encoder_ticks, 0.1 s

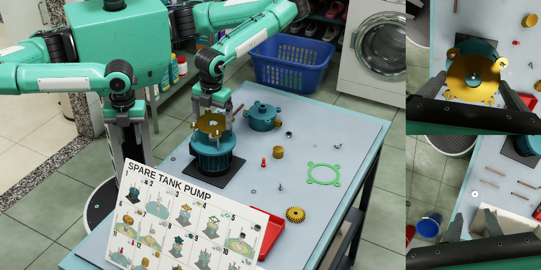R joints 112 32 -99 105 -72 88 -87, 539 -102 259, 0 0 -100, 38 93 0, 42. L joints 116 43 -109 119 106 -81 18, 490 173 210, -1 1 -100, 80 60 0, 104. Torso joints 630. Base. Camera 1650 -279 1123, -74 27 -61, 37 93 -4
3321,2415,919,3243,1232,3047,1061,42,3365,2540,805,3396,3252,1127,2250,104,630,0,0,2048

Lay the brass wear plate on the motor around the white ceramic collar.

3321,2415,919,3243,1232,3048,1061,42,3362,2538,793,3399,3244,1140,2251,94,630,0,0,2048
